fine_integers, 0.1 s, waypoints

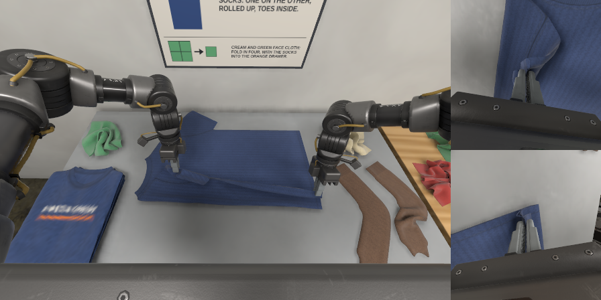R 400 -332 867, -42 0 -91, -91 1 42, 5. L 473 180 911, -28 0 -96, 96 0 -28, 4. Base. Head 0 54. Camera 123 0 1511, 58 0 -81, 0 -100 0
40046,-33167,86746,19746,-19867,-4323,492,47255,18016,91083,-20689,-20615,2963,437,0,0,0,11,9497

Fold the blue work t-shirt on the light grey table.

37764,-33122,88055,20971,-21094,-2270,675,41023,18052,95040,-21454,-21410,1504,624,1,0,1,143,9381
